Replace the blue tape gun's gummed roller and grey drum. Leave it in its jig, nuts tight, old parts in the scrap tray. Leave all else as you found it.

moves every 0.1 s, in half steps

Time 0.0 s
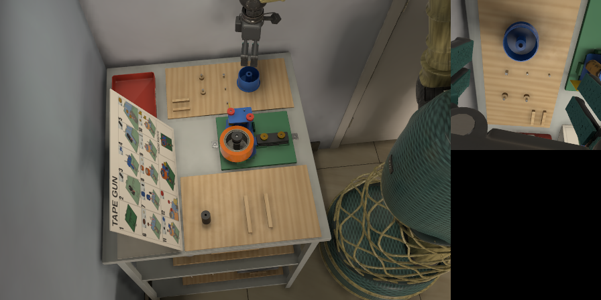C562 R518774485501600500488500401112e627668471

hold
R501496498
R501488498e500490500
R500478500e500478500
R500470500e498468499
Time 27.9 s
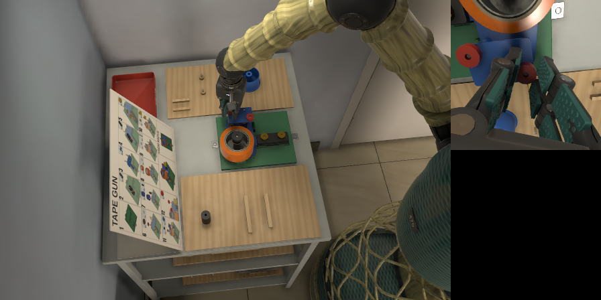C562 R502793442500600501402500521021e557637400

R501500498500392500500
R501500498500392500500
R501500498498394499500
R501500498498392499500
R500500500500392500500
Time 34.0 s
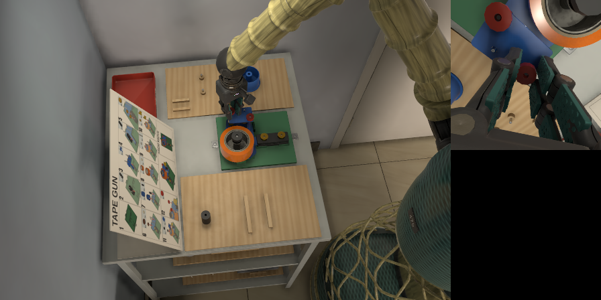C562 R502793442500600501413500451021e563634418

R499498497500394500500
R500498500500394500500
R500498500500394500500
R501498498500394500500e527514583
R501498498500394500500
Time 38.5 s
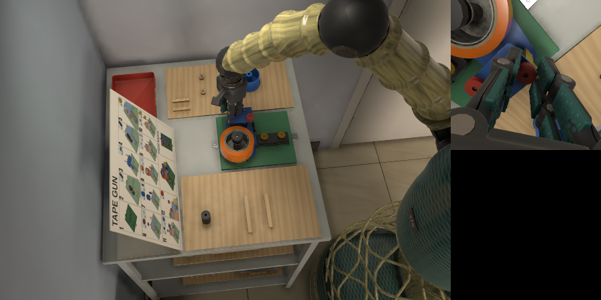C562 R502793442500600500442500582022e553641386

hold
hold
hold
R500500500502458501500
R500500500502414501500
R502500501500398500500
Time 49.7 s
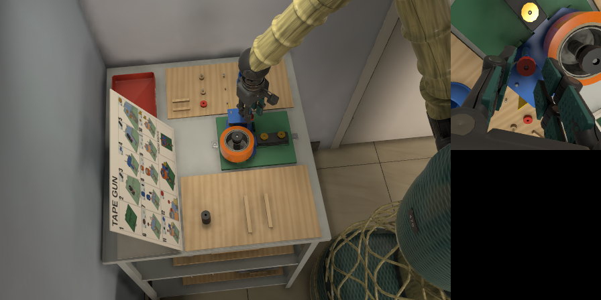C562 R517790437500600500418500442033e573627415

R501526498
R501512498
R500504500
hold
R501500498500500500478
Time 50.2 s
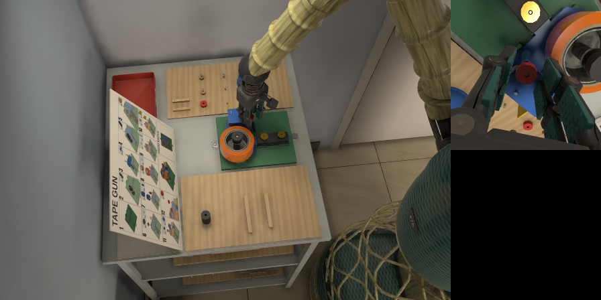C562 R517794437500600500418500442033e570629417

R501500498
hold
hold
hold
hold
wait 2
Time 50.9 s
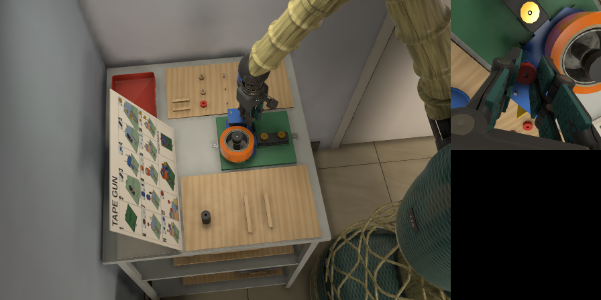C562 R517794436500600500418500442021e570629416

R500500500502454501500
R500500500502408501500e521500564
R500500500500392500500
R500500500500388500500
R500500500500390500500
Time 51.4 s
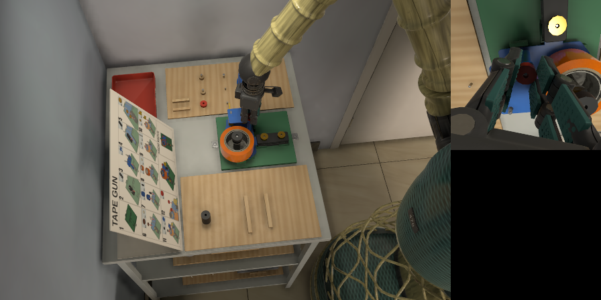C562 R517794436500600500480500402021e574630431

R500500500500390500500
R500500500500390500500
R500500500500392500500
R501500498502390501500
R501500498502390501500
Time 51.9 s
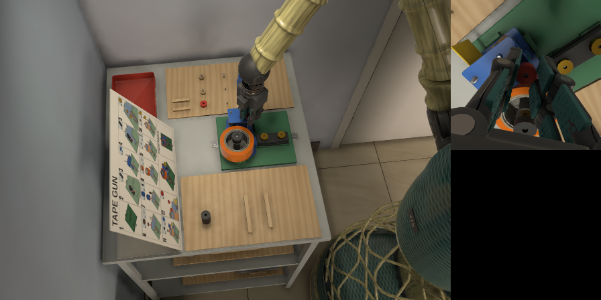C562 R517794437500600500575500434021e581635453

R501500498500392500500e530542592
R501500498500396500500
R501500498500424500500
R501500498500458500512
R501500498500482500500
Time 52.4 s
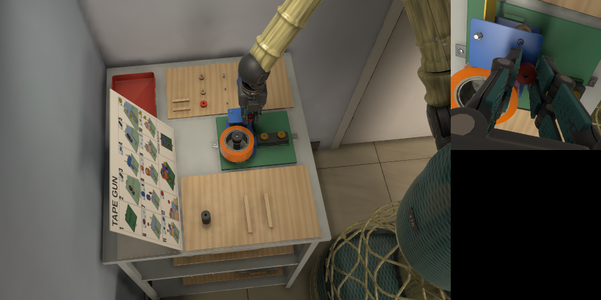C562 R517794437500600501600500507021e587644470

hold
hold
hold
hold
R501498498500508500500
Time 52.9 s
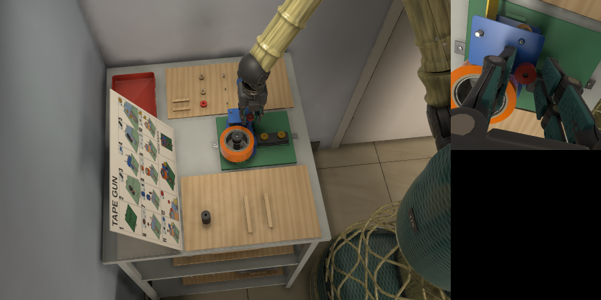C562 R517794437500600500600500509033e587644471

R501498498500544500500e492482474
R501500498500586500500
R499500497500604500500
R499498497500608500500
R501498498499608502500
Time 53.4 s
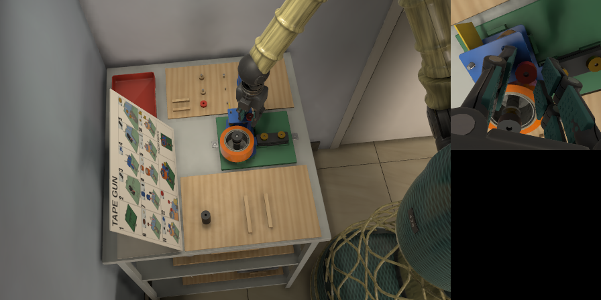C562 R517794436500600500579500439033e582636455

R502500501499606502500
R500500500498606499500
R500498500498606499500
R500498500500606500500
R501500498500608500500
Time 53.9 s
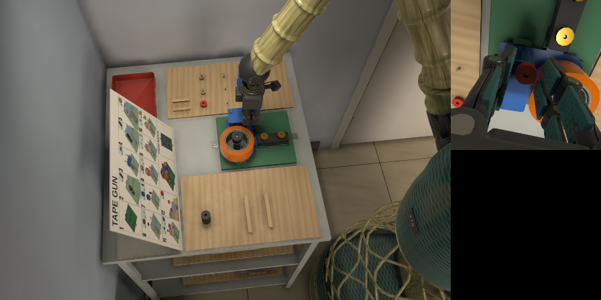C562 R517794437500600500489500401033e575630433

R501500498500608500500e478494433
R500500500500608500500
R502500501498606499500
R501498498498604499500
R500498500500606500500
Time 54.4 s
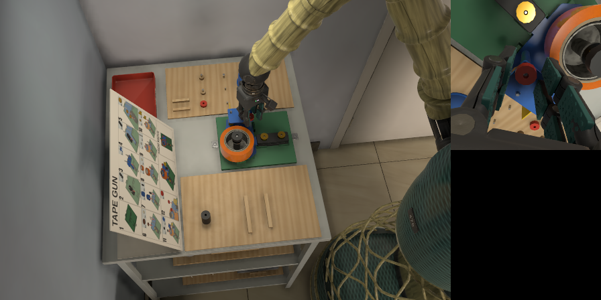C562 R517794437500600500409500459033e569629414

R501500498500606500500
R501500498500606500500
R500500500500608500500
R500500500500606500500
R500498500500600500500
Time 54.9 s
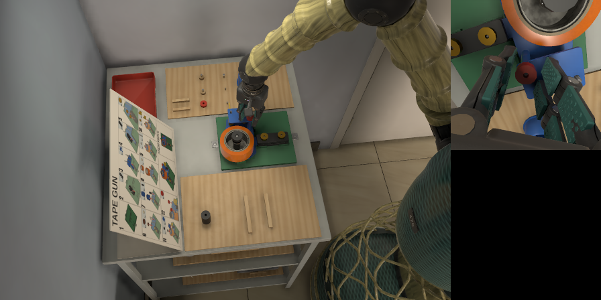C562 R517794437500600500417500556033e562633393

R501500498500570500500
R501500498500538500500
R502500501500514500500
hold
R500500500500500500500
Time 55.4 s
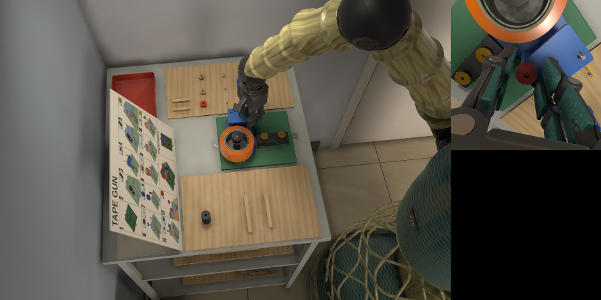C562 R517794436500600500443500582033e559635385

R500500500500500500479
hold
hold
hold
R501498498500492500500
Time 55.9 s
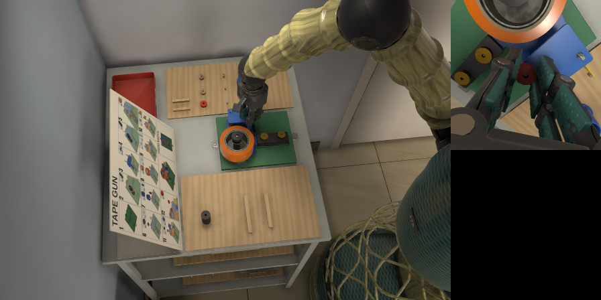C562 R517794437500600500443500582021e559635385

R503498499500454500500
R503498499500414500500
R502498501500396500500
R502498501500392500500e528480586
R501498498500392500500
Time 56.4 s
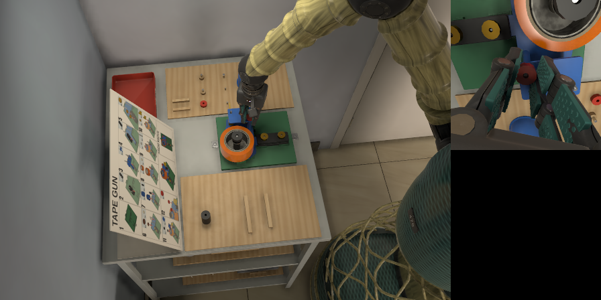C562 R517794436500600500402500522021e564631401

R500498500500390500500
R500498500500392500500
R500498500500392500500
R501498498500394500500
R501498498500394500500
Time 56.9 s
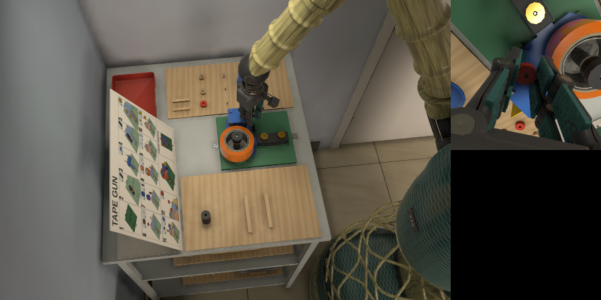C562 R517794437500600500432500427021e571629421

R501498498500394500500
R501498498502394501500
R500498500502394501500e526510579
R501498498500394500500
R500498500500392500500
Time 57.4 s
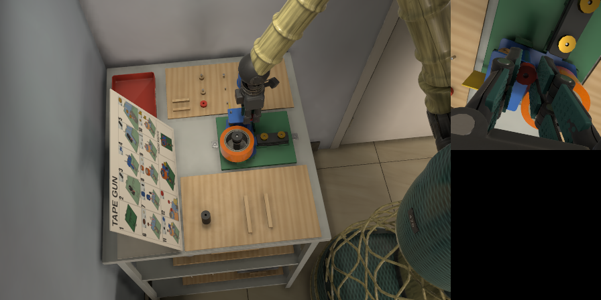C562 R517794437500600500527500404021e578632441

R500498500500394500500
R501498498500392500500
R501498498500394500500
R501498498500394500500
R501498498499400502500
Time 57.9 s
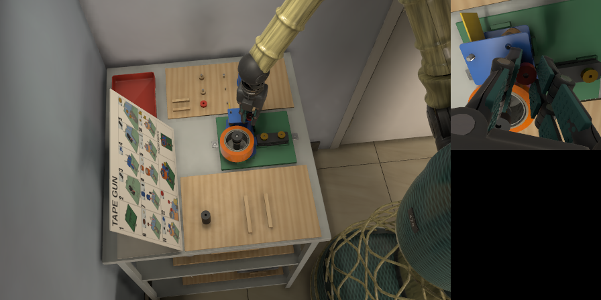C562 R517794437501600500596500473021e585640464

R501498498499428502500
R501498498500462500512
R501498498500484500500
hold
hold
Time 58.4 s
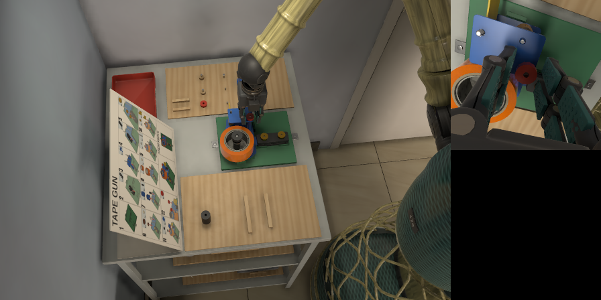C562 R517793437500600500600500510033e588645472

hold
hold
hold
hold
R501500498500546500500e491482470
R501500498500592500500
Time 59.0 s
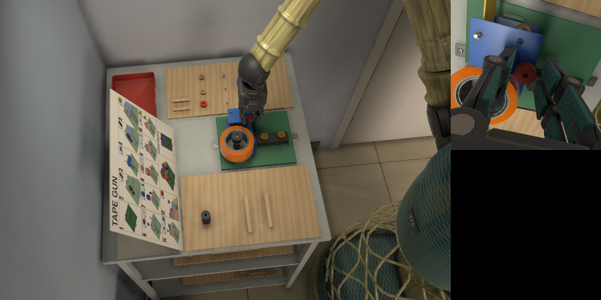C562 R517794437500600500600500495033e587643469

R499498496500606500500
R501498498500608500500
R500498500500608500500
R500500500500608500500e474472421
R500500500500608500500
